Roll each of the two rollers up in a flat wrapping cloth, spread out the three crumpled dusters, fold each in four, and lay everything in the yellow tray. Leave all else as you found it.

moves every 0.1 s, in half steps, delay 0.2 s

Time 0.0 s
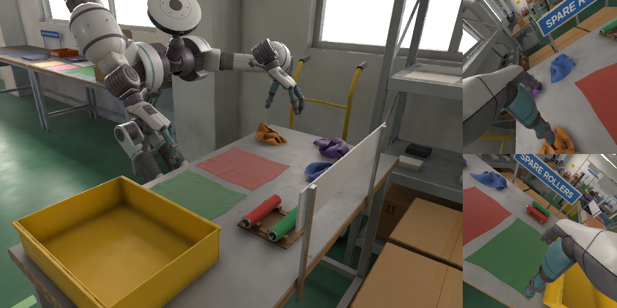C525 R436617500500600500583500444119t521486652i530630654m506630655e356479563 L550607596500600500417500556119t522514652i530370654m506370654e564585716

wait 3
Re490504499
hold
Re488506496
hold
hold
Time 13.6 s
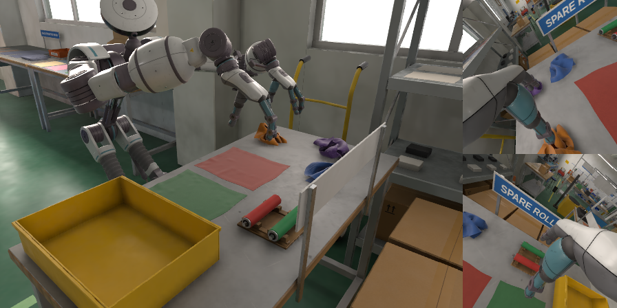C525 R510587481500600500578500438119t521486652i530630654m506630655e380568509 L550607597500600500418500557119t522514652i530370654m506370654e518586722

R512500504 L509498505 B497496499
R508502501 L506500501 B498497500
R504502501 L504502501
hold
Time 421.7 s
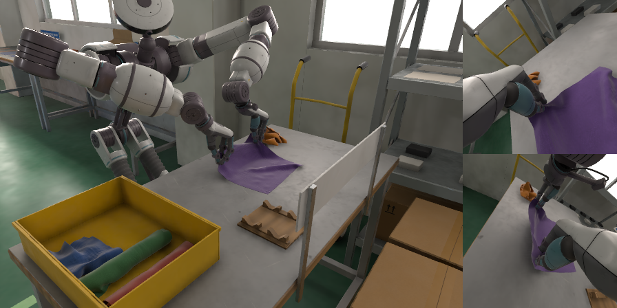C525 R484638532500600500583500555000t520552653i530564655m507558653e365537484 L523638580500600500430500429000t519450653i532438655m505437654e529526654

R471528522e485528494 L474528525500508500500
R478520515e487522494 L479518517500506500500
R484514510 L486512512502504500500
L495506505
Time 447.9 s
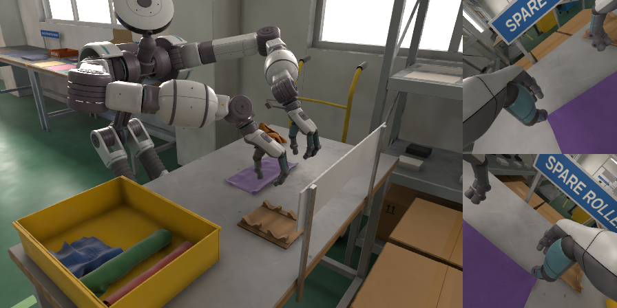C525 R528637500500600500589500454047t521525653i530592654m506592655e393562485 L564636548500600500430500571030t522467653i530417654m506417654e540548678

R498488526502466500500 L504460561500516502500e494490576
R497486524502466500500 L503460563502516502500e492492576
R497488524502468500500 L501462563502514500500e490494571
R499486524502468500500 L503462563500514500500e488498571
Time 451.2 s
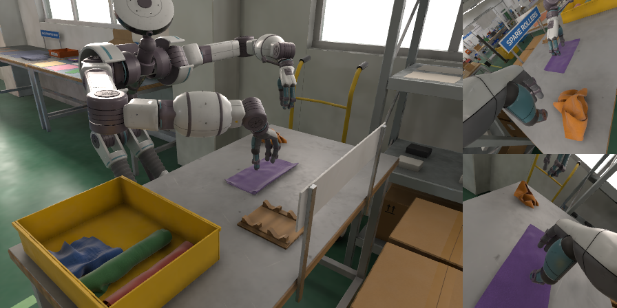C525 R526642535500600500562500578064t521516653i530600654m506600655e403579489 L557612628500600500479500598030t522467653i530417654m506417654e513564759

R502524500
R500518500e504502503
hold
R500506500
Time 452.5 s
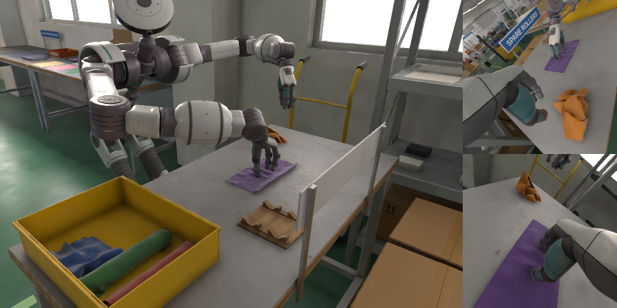C525 R526650535501600501562499578053t521522653i530595655m506596654e403583489 L557612628500600500479500598030t522467653i530417654m506417654e513564759

Rt500504500i500495500m500496500
Rt500505500i500495500m500496500
Rt500505500i500495500m500496501
Rt500506500i500495500m500496501
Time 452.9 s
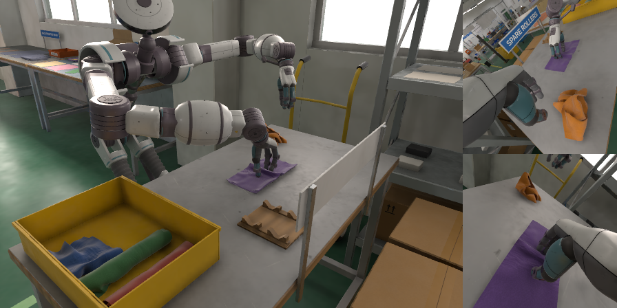C525 R526650535500600500562500578044t521525654i530588655m506590654e403583489 L557612628500600500479500598030t522467653i530417654m506417654e513564759

Rt500506499i500495500m500496500
Rt500506500i500495500m500495500
Rt500505500i500495500m500495500
Rt500504500i500495500m500496500
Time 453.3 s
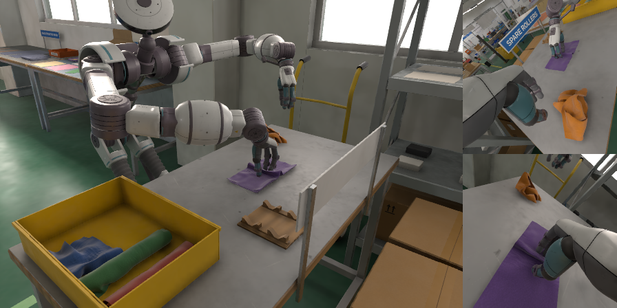C525 R526650535500600500562500578033t521530653i530582655m506584654e404583489 L557612628500600500479500598030t522467653i530417654m506417654e513564759

Rt500506500i500495500m500496500
Rt500506500i500494500m500496501
Rt500506500i500494500m500496501
Rt500507500i500494500m500495500
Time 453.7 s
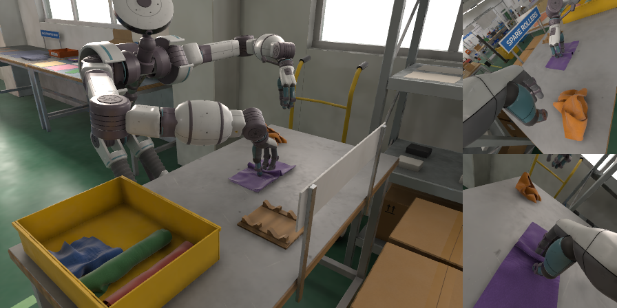C525 R526650535500600500562500578023t521535654i530577655m506579654e404583489 L557612628500600500479500598030t522467653i530417654m506417654e513564759

Rt500507500i500494500m500494500
Rt500508499i500493499
Rt500509499i500492499m500494500
Rt501504499i500497499m500494500
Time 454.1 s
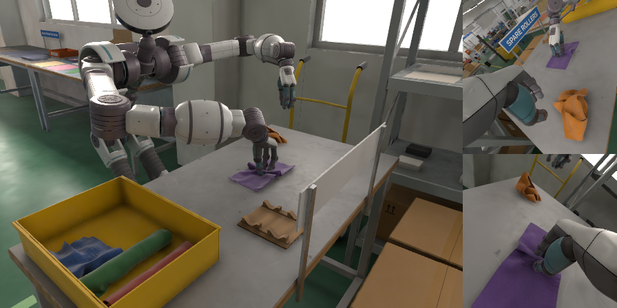C525 R526650535500600500562500578011t521540654i530571655m506573655e404583489 L557612628500600500479500598030t522467653i530417654m506417654e513564759

Rm500494500
Rm500494500
Rt501504499i500498499m500497499
Rt501514496i499492497m500498498
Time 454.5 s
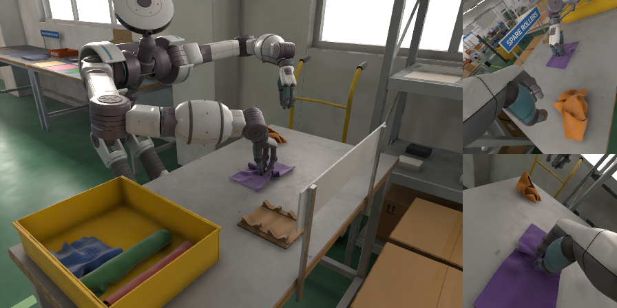C525 R526650535500600500562500578003t521543654i530568655m506566655e404583489 L557612628500600500479500598030t522467653i530417654m506417654e513564759

Rt503524492i499485495m500495497
Rt504531488i499480492m501492496
hold
Rt504531488
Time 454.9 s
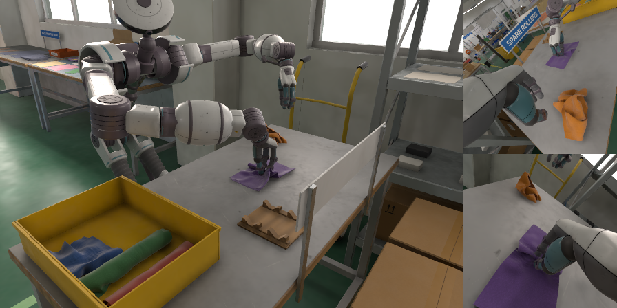C525 R526650535500600500562500578001t521544654i530567655m506564654e404583489 L557612628500600500479500598030t522467653i530417654m506417654e513564759

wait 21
R500502500
R500496500
R500488500
R500482500m500491495
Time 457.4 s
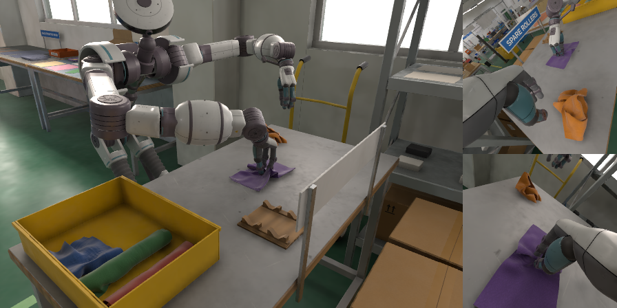C525 R526650535500600500562500578000t521545654i531565655m507564654e404583489 L557612628500600500479500598030t522467653i530417654m506417654e513564759

R500476500
R500476500
R500476500
R500480500
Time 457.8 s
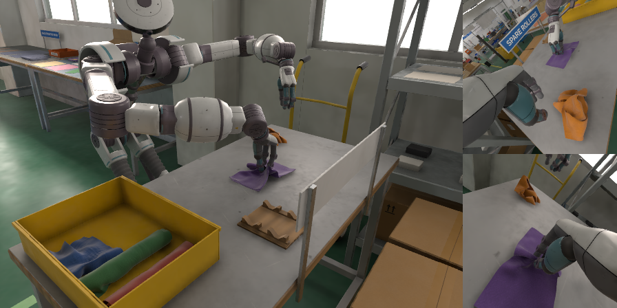C525 R526646535500600500562500578000t521545654i531565655m506564654e403582489 L557612628500600500479500598030t522467653i530417654m506417654e513564759

R500486500
R500490500
hold
hold
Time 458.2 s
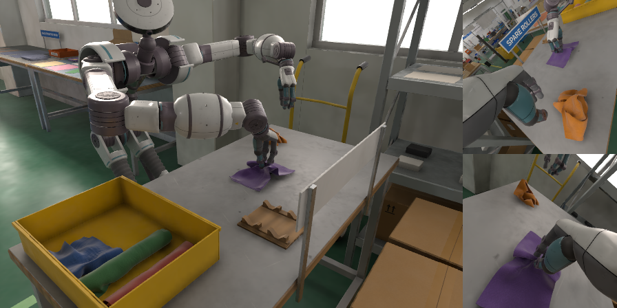C525 R526643535500600500562500578000t521545654i531565655m506564654e403580489 L557612628500600500479500598030t522467653i530417654m506417654e513564759

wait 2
R500490500
R500478500e498480498
R498462500
R496454501500502500500
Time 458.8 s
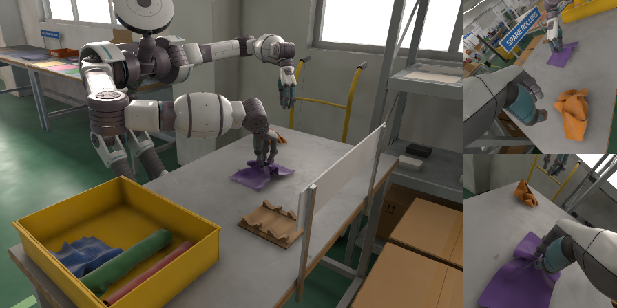C525 R526642535500600500562500578000t521545654i531565655m506564654e403579489 L557612628500600500479500598030t522467653i530417654m506417654e513564759

R496446499500504500500
R494446499500506502500
R492442497500506502500e490466497
R490444497500508500500e486464496
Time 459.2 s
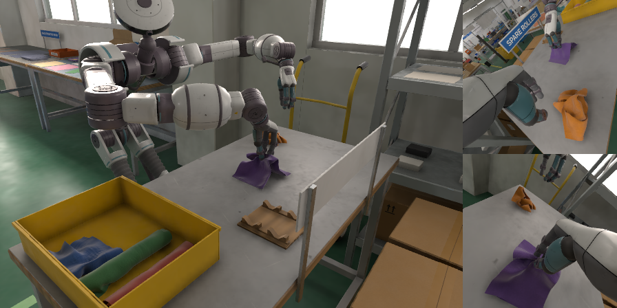C525 R526633535500600500563500577000t521545654i531565655m506564654e402574488 L557612628500600500479500598030t522467653i530417654m506417654e513564759

R487444494500512500500e479464493
R485446494500514500500e477466493
R483456494500512500500
R487456492500510500500
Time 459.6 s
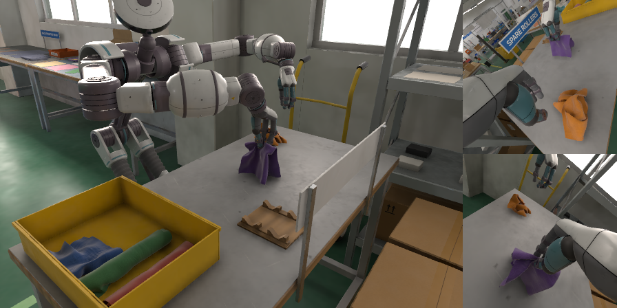C525 R524622535500600500567500574000t521545654i531565655m506564654e399567487 L557612628500600500479500598030t522467653i530417654m506417654e513563759

R489474494500508500500
R494480497500506500500
R496490499
hold
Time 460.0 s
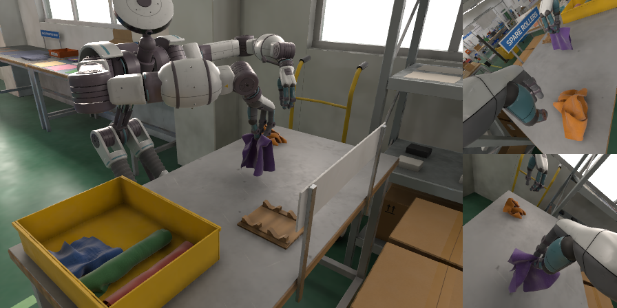C525 R521612533500600500574500567000t520545654i531565655m506564654e395562486 L557612628500600500479500598030t522467653i530417654m506417654e513564759

hold
hold
hold
hold
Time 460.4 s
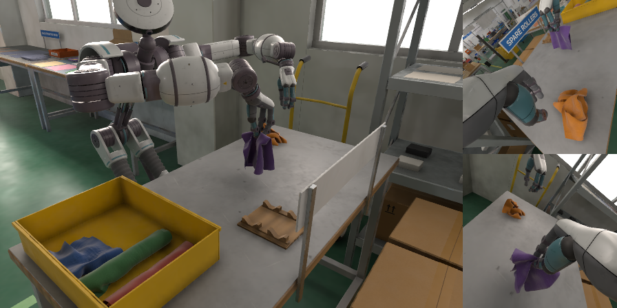C525 R520611533500600500575500567000t520545654i531565655m506564654e394562485 L557612628500600500479500598030t522467653i530417654m506417654e513564759

hold
hold
hold
hold
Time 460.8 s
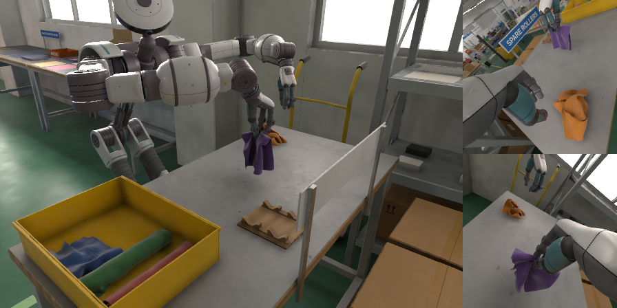C525 R520611533500600500575500567000t520545654i531565655m506564654e394562485 L557612628500600500479500598030t522467653i530417654m506417654e513564759

hold
hold
hold
hold
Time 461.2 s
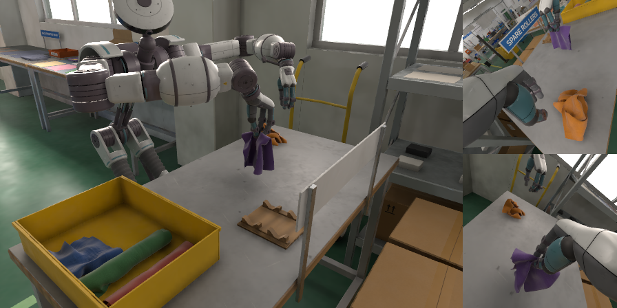C525 R520611533500600500575500567000t520545654i531565655m506564654e394562485 L557612628500600500479500598030t522467653i530417654m506417654e513564759

hold
hold
hold
hold
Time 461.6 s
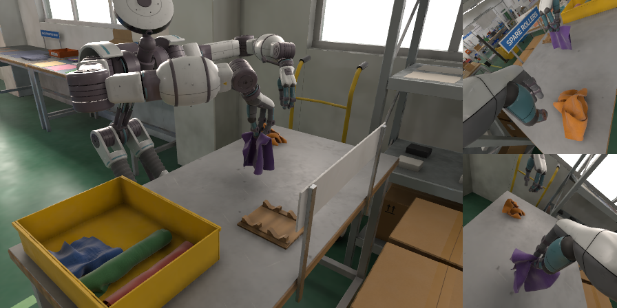C525 R520611533500600500575500567000t520545654i531565655m506564654e394562485 L557612628500600500479500598030t522467653i530417654m506417654e513564759

hold
hold
hold
hold
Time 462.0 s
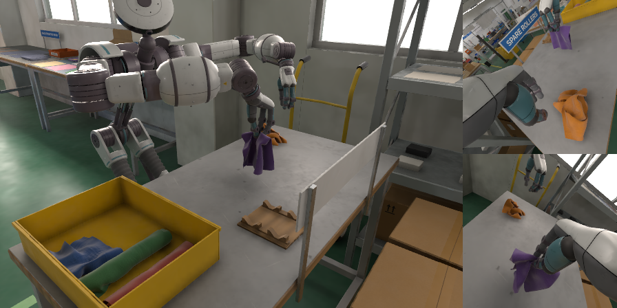C525 R520611533500600500575500567000t520545654i531565655m506564654e394562485 L557612628500600500479500598030t522467653i530417654m506417654e513564759

hold
R502512502500498500500
R503522505500496500500
R511534512498494502500
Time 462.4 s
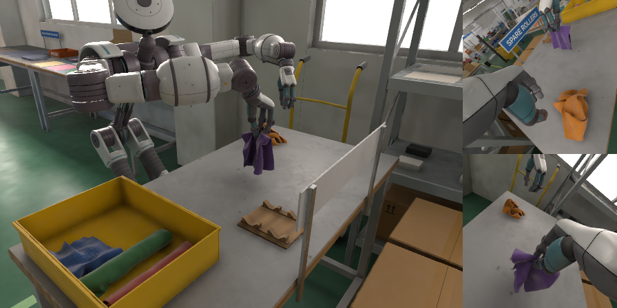C525 R520611533500600500575500567000t520545654i531565655m506564654e394562485 L557612628500600500479500598030t522467653i530417654m506417654e513564759

R518536519497494504500e531504510
R522542527495494505500
R526542532493494505500
R528544532493494505500
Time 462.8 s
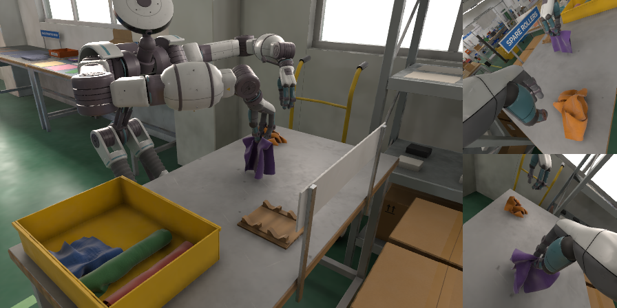C525 R522617535498600499572502569000t520545654i531565655m506564654e397564487 L557612628500600500479500598030t522467653i530417654m506417654e513563759

R528542534493494505500
R528542534493494505500
R528540534493494505500e549502523
R528540534495496505500e551500525
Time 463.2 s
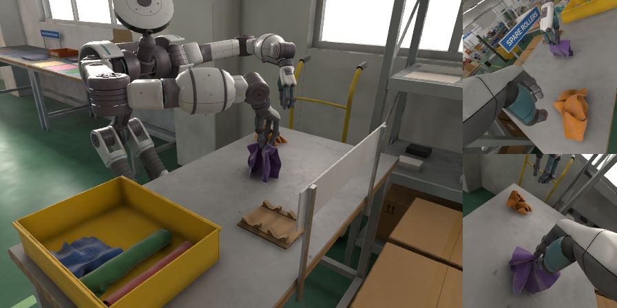C525 R527626542494600494569508572000t520545654i531565655m506564654e407566491 L557612628500600500479500598030t522467653i530417654m506417654e513563759

R528540534493496505500
R530538534493496505500
R530540534493494505500
R531536537493494507500
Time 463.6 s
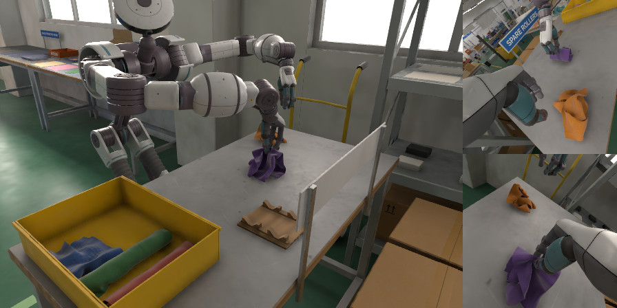C525 R532633548491599491566513574000t520545654i531565655m506564654e417567496 L557612628500600500479500598030t522467653i530417654m506417654e513563759

R531534539491496507500
R527530536491496505500e550498535
R522524529493496505500
R517514523495498503500
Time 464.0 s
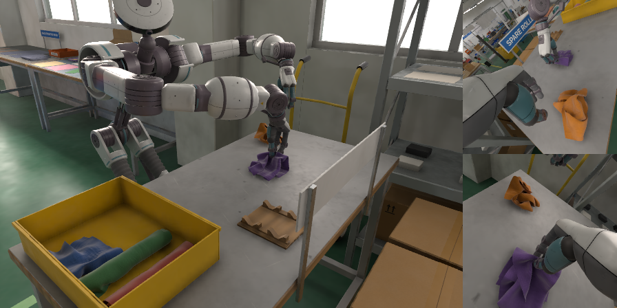C525 R539642556486598484562521575000t520545654i531565655m506564654e428570503 L557612628500600500479500598030t522467653i530417654m506417654e513563759

R512510516496498501500
hold
R502502502500500500500
hold
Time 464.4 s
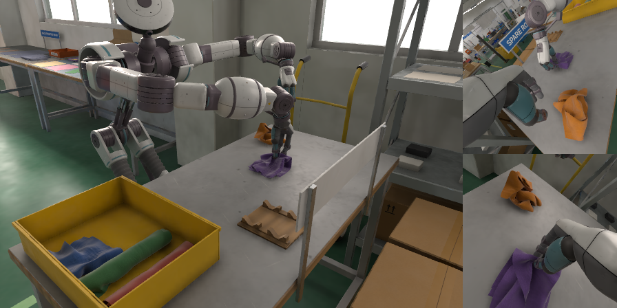C525 R542646561484597480560526576000t521545654i531565655m506564654e435570509 L557612628500600500479500598030t522467653i530417654m506417654e513564759

hold
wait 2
R500502500502500498500t504530489m500492496
Rt502511497i498501500m499509501
R500502500505500497500t500472504i499535505m499541505
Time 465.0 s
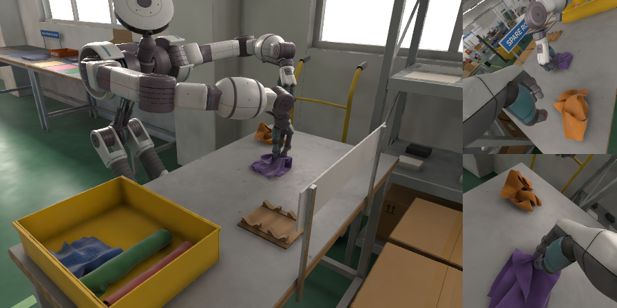C525 R543646562484597480560526576000t521545654i531565655m506564654e435570509 L557612628500600500479500598030t522467653i530417654m506417654e513564759

R502502502507500495500t501448501i499556502m500557502
R502504502507500493500t501448498i500555496
R504504503507500493500t501466494
R502506500507500495500m501517496
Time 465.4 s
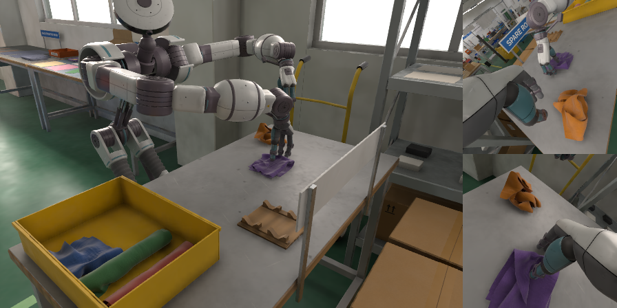C525 R543647562487598484561521577080t521509657i530609659m505610658e434572508 L557612628500600500479500598030t522467653i530417654m506417654e513564759

R502506502506500497500m501515496
R502504502505500497500m501513496
Ri500506498m500507498
R500500500m499500500
